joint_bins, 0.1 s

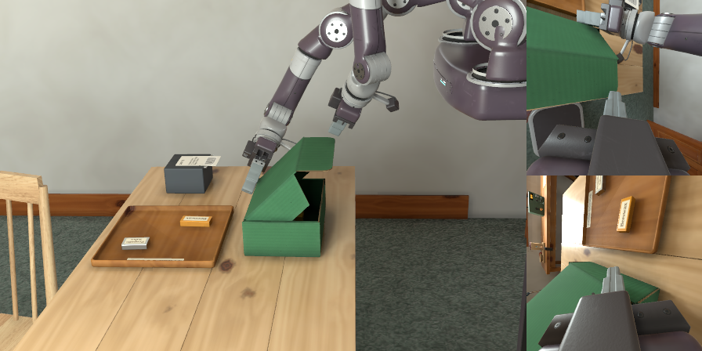R joints 8 89 17 45 -100 -49 95, 588 -97 865, 31 71 -64, 28 -71 -65, 0. L joints -34 54 1 131 160 46 -135, 371 -92 1015, 34 -54 -77, -24 -84 48, 0. Torso joints 879. Base. Camera 373 1487 1520, 10 -93 -36, -99 -9 -5

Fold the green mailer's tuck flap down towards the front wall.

128 128 128 128 128 128 129 0 134 135 128 121 120 128 129 1 128 128 128 128
